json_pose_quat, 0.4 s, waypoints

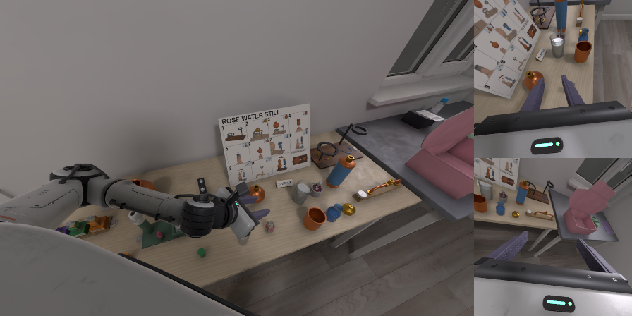R 336 -514 1056, 83 1 -55, 28 -87 41, 128. L 407 41 859, 61 -41 -68, -56 -83 0, 46. Base. Head 20 46. Camera 146 27 1341, 66 23 -72, 33 -94 0
{"right": {"position": [0.336, -0.514, 1.056], "rotation": [0.116, 0.850, 0.230, 0.459], "gripper": 0.128}, "left": {"position": [0.407, 0.041, 0.859], "rotation": [0.115, 0.877, -0.267, 0.384], "gripper": 0.046}, "base": [0.000, 0.000, 0.000], "head": [0.341, 0.797]}

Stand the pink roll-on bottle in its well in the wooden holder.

{"left": {"position": [0.372, 0.016, 0.834], "rotation": [0.174, 0.819, -0.439, 0.325]}}
